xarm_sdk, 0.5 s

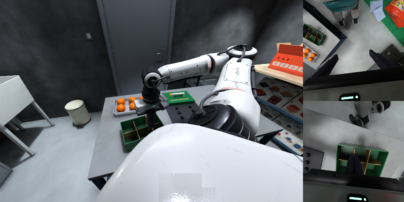R 256 -381 76, 0 0 -100, 68 74 0, 2. L 439 47 440, 0 0 -100, 0 100 0, 128. Base. Head -64 35. Camera 108 -79 475, 35 -73 -58, -90 -43 0
right.set_servo_cartesian([256.0, -381.4, 76.1, -180.0, 0.0, 137.5])
right.set_gripper_position(11)
left.set_servo_cartesian([438.5, 47.1, 439.9, -180.0, 0.0, 180.0])
left.set_gripper_position(850)
base.move(0.0, 0.0, 0.0)
head.move(-64.3, 35.5)

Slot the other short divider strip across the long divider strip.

right.set_servo_cartesian([255.9, -381.2, 44.9, -180.0, 0.2, 137.7])
right.set_gripper_position(0)
left.set_servo_cartesian([438.4, 47.2, 440.0, -180.0, 0.0, 180.0])
